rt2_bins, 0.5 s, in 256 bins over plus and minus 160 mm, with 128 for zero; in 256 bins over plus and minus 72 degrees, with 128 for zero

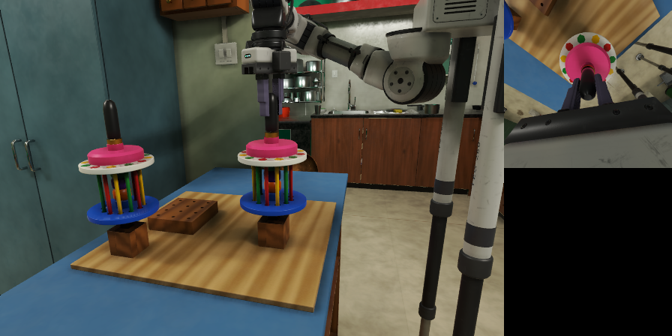R 532 193 1118, 0 0 -100, -55 -84 0, 26. Base. Camera 351 862 1172, 31 -92 -25, -95 -31 -4

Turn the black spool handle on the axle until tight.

0 128 128 128 128 128 67 255 128 128 128
